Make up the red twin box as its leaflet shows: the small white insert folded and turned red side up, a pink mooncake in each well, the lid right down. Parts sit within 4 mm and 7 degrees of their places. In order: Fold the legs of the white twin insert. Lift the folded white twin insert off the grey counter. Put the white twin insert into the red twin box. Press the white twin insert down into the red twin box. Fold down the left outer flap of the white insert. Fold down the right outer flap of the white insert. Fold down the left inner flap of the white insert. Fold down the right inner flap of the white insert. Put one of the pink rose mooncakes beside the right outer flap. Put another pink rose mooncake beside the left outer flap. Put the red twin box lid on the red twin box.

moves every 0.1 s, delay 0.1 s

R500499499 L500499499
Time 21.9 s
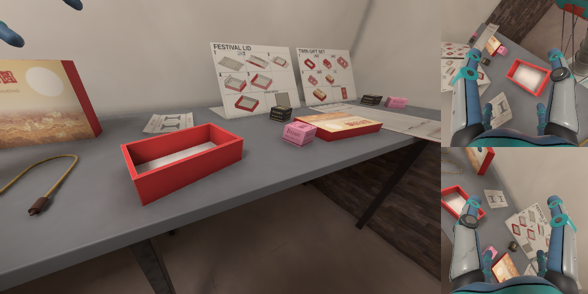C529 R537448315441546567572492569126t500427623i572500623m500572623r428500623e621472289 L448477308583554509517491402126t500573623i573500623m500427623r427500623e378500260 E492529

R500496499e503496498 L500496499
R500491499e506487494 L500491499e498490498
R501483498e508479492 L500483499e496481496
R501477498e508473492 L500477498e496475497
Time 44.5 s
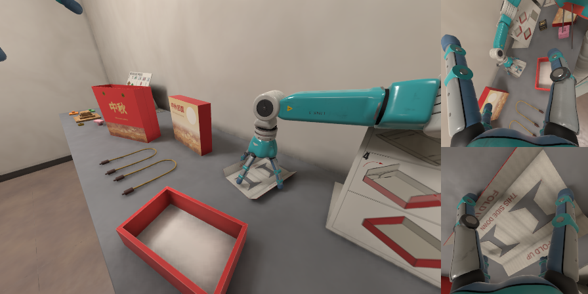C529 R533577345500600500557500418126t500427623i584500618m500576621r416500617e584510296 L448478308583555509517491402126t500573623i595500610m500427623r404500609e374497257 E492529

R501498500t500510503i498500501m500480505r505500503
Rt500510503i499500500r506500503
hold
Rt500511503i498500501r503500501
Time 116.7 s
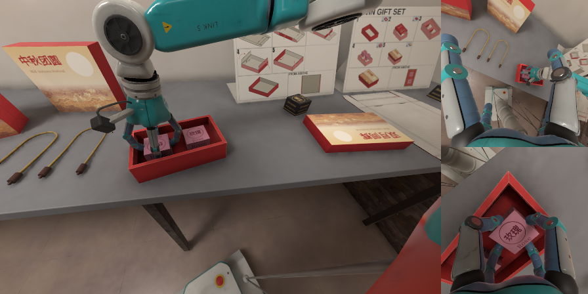C546 R463562314488599496466500594052t500467622i532500623m500533623r467500623e540496323 L418478279503580560514440579126t500572623i596500608m500427623r405500610e376425188 E471546

R501497500t500499500i501500500m500501500r499500500
R501494500t500498500i502500500m500502500r498500500
R501484500t500497500i503500500m500503500r497500500
R503474500500501500500t500496500i503500500m500503500r497500500
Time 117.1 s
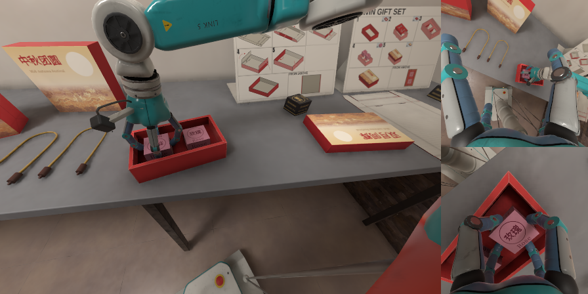C546 R463562314488599496466500594056t500465622i534500623m500535623r465500623e540496323 L418478279503580560514440579126t500572623i596500608m500427623r405500610e376425188 E471546

R512472501500505499500t500487501i513500500m500512500r488500500
R524476502499509499500t500480501i520500500m500520500r481500500
R537484505499515499500t500474501i526500500m500526500r474500500
R547492507499519498500t500476501i528500500m500528500r472500500e545502509
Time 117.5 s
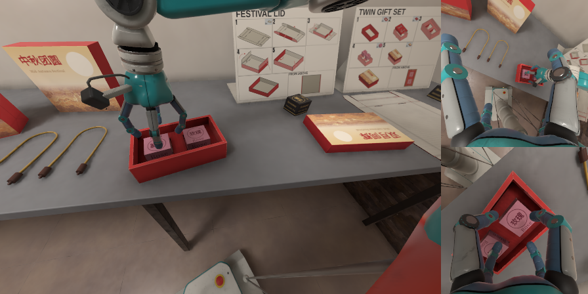C546 R468551315488599496473500596078t500454623i544500623m500544623r455500623e546491327 L418478279503580560514440579126t500572623i596500608m500427623r405500610e376425188 E471546

R552497507499521498500t500484500
R553498507499522498500t500490499m500511499
R553498508499522499500t500496499
R553498508499522499500
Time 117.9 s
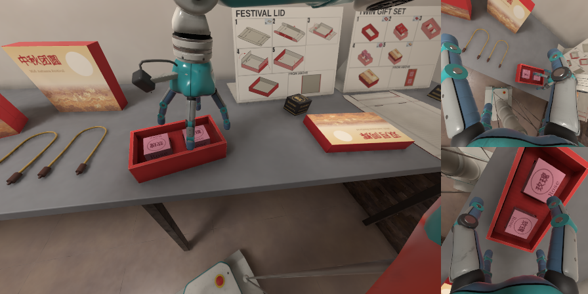C546 R490549318490599499504502600126t500430624i572500623m500572623r428500623e566491330 L418478279503580560514440579126t500572623i596500608m500427623r405500610e376425188 E471546

R554498508499522498500
R553497508499522498500
R552498507498522498500
R552498508498522498500
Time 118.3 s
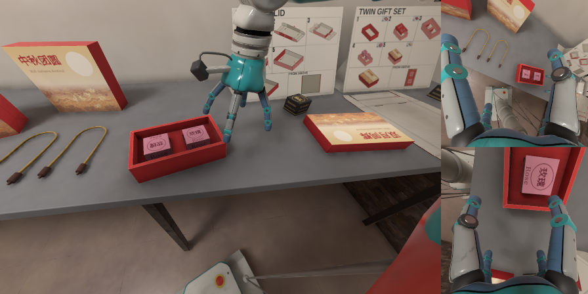C546 R513549322491600501536502593126t500427623i573500623m500572623r427500623e589487327 L418478279503580560514440579126t500572623i596500608m500427623r405500610e375425188 E471546

R553498508499521498500
R553498508499521499500
R552498508499522499500
R553498508499522498500
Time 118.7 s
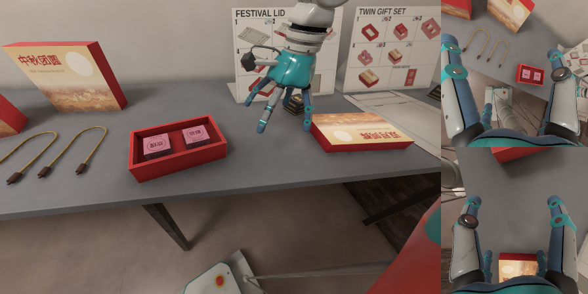C546 R536548326494600501564503576126t500427623i573500623m500573623r427500623e610480319 L418478279503580560514440579126t500572623i596500608m500427623r405500610e375425188 E471546

R552498508499522498500
R552498508499522498500
R553497508499522498500
R554498509499522499500
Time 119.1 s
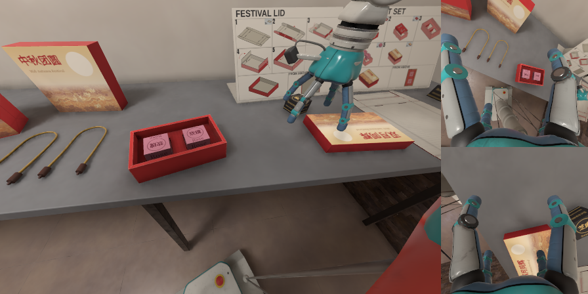C546 R559548329497600501586502551126t500427623i573500623m500573623r427500623e625467308 L418478279503580560514440579126t500572623i596500608m500427623r405500610e375425188 E471546

R553498509499522499500
R552499508499521498500
R548503507499519498500
R543508507499515499500
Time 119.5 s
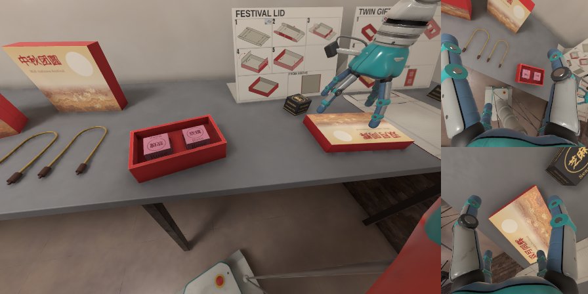C546 R579547332498600501597501524126t500427623i573500623m500573623r427500623e631453297 L418478279503580560514440579126t500572623i596500608m500427623r405500610e375425188 E471546

R533513506500509500500
R523515504500504500500
R513512501
R506506500
